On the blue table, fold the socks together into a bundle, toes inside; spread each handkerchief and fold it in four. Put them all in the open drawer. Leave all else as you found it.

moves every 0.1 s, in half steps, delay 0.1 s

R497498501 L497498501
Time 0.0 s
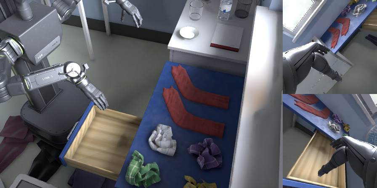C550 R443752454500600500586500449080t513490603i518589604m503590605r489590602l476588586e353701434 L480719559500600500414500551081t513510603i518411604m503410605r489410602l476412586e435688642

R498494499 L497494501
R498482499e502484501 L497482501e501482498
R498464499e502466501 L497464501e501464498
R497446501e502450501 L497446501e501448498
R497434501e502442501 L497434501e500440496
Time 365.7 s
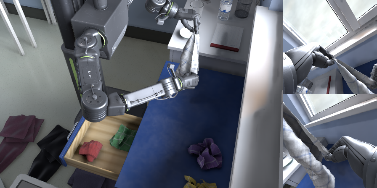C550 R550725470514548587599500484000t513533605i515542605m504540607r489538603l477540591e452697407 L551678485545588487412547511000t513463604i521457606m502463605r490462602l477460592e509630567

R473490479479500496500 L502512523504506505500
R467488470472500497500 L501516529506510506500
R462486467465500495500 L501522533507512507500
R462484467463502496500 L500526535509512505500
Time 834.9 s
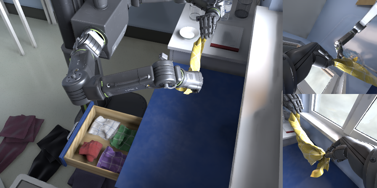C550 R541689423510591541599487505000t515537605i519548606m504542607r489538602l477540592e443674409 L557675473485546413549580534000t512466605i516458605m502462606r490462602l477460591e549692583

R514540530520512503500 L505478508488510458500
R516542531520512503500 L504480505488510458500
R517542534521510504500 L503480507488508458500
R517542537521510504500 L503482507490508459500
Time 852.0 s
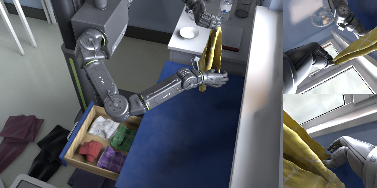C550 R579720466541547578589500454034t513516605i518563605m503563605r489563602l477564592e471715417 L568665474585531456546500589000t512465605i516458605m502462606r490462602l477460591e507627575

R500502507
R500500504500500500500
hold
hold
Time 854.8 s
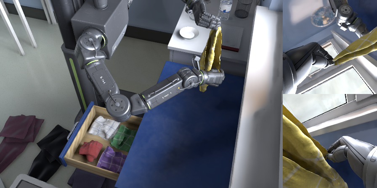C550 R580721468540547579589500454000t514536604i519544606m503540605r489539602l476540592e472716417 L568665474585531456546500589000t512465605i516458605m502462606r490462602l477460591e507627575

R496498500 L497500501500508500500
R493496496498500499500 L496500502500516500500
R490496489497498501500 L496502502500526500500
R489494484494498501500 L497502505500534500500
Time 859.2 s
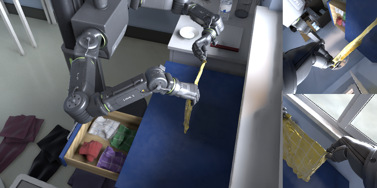C550 R543708421527595515596474491000t514537604i520544606m503539604r489539602l476540592e439698406 L561708474510515402599486508000t512465605i517460605m502462605r490462602l477460591e547709583

hold
hold
hold
hold
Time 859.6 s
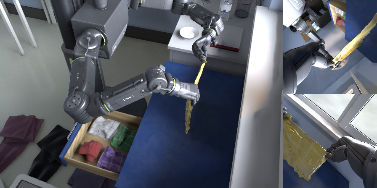C550 R543708421527595515596474491000t514537604i520544606m503539604r489539602l476540592e439698406 L561708474510515402599486508000t512465605i517460605m502462605r490462602l477460591e547709583

hold
L499498502498500499500
hold
hold
R511496497498500499500 L512496500
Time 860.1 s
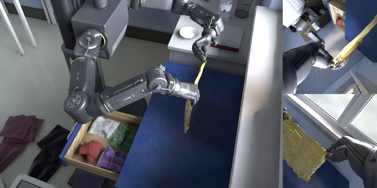C550 R543708421527595515596474491000t514537604i520544606m503539604r489539602l476540592e439698406 L561708474510514401599486508000t512465605i517460605m502462605r490462602l477460591e547710583

R528492493496500500500 L528494496499498502500
R549492485e552502504 L548492490499496502500
R564492480493502500500e570502508 L564492483500494500500
R572498479e574498510 L574496480501492498500
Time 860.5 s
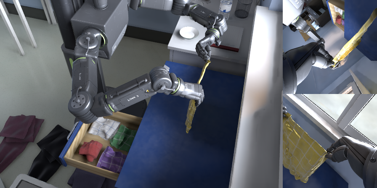C550 R548707420527595514596474491000t514537604i520544606m503539604r489539602l476540592e443698406 L567707473511514402599486509000t512465605i517460605m502462605r490462602l477460591e547709581

R575502478493502500500e576500514 L573500477502490497500
R563516482e564506514 L561516481506490494500
R545532488494502499500 L542530486506492490500
R513548498494502499500 L510548499508498486500
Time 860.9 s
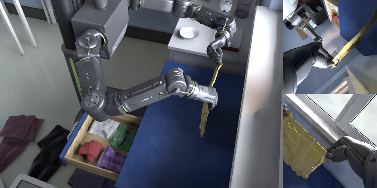C550 R560708416526596511596475491000t514538604i520544606m503539604r489539602l476540592e455698408 L578709469516515402598484513000t512465605i517460605m502462605r490462602l477460591e547706571

R482556510 L480556509509504482500
R458558519 L459558517512512481500
R444558522497500501500 L447558521513518480500
R442558521497500501500 L444556522512524481500
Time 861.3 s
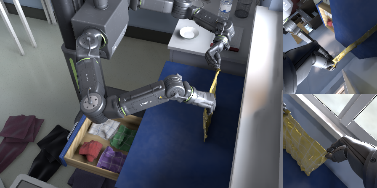C550 R557717417527596508596474491000t514538604i520544606m503539604r489539602l476540592e452701407 L576718470515519403596474509000t512465605i517460605m502462605r490462602l477460591e547707572

R442558521497500501500 L444558522512526481500
R444560522497500501500 L447558521512526484500
R444560522497500501500 L447558521512524484500
R444560522497500501500 L447560521511522486500
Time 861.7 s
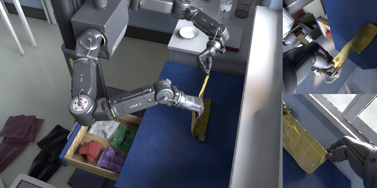C550 R548727420527596506596473491000t514538604i520544606m503539604r489539602l476540592e442703406 L567728473503524403593464494000t512465605i517460605m502462605r490462602l477460591e547710575

R444560522497500501500 L447560521510520487500
R444562522 L448562520510518487500
R445562520497500501500 L448560520510516487500
R445562520 L446560519512516488500
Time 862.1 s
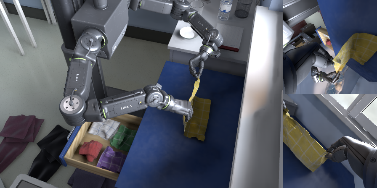C550 R539738423527596505596473491000t514538604i520544606m503539604r489539602l476540592e433702406 L558738476495530405589458482000t511465605i517460605m502462605r490462602l477460591e546713578

R444560522497502501500 L445558520512516488500
R444558522497502501500 L445558520512516488500
R443558524 L445556520511516486500
R441556523496500500500 L442556521511518486500
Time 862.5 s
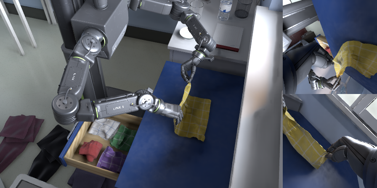C550 R530748426527596503596473491000t514538604i520544606m503539604r489539602l476540592e425701407 L549748479489537408584454472000t511465605i517461605m502462606r490462602l477460591e546715580

R441556523 L441556520511518486500e499502506
R439554523496500500500 L440554522511518486500
R439552523 L440552522512518484500
R435552526496500500500 L437548522515518483500
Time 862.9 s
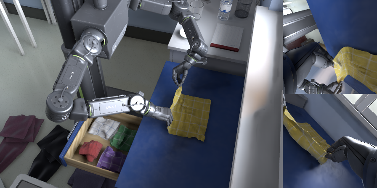C550 R521757429528596501596473491000t514538604i520544606m503539604r489539602l476540592e419698408 L539758482484543411576449461000t511465605i517461604m502462606r490462602l477460591e546716582

R435548526 L437544522516520482500
R436544524496500500500 L437536522518520478500
R439538523 L440530522519520477500
R450528521497500501500 L449522518517516480500
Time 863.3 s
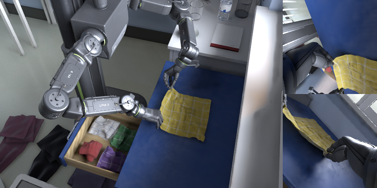C550 R510765433528596499596472492000t514538604i520544606m503539604r489539602l476540592e415696409 L529765486480553418566445448000t511465605i517461604m502461606r490462602l477460591e546716581

R462518516 L463514515514512485500
R478510510 L479508508508506491500m502507496
L490502505
hold
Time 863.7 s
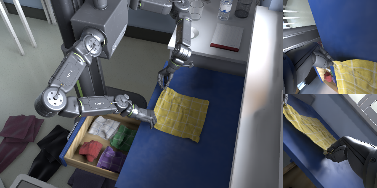C550 R505769435528596498596472492000t514538604i520544606m503539604r489539602l476540592e413694409 L523768488480561423557444440000t510465605i517461604m502461606r490462602l477460591e546713579

L499498502501502498500
hold
hold
L499498502500500500500
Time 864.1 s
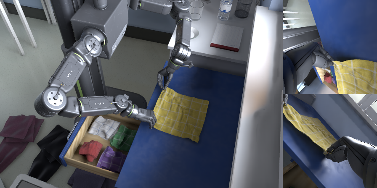C550 R504769435528596498596472492000t514538604i520544606m503539604r489539602l476540592e412694409 L523768488479561424556444440000t510465605i517461604m502461606r490462602l477460591e546713578

hold
hold
R499500502
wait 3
R503490499499502502500 L502492501500496504500
R506480499 L506482499500490512500
R509468496500504504500 L511470497499484521500
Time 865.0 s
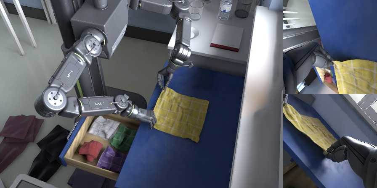C550 R505769435527596498596473492000t514538604i520544606m503539604r489539602l476540592e413694409 L523768488479561424557444440000t510465605i517461604m502461606r490462602l477460591e546713578

R514460497500504507500 L515462498500480526500
R518456494501504510500 L519458495501476529500
R520456494501504510500 L522460495503474530500
R520460494501504510500 L523462493504474531500
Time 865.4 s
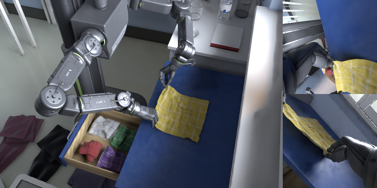C550 R507763434524597497596476489000t514538604i520544606m503539604r489539602l476540592e412692410 L526763487480559422570452446000t511465605i517461604m502461606r490462602l477460591e546713580

R520464494501504510500 L523466493504476531500
R523468493501504510500 L523468493504476531500
R525470494501502510500 L526472492506476532500
R526472492501502510500 L526474492507476530500
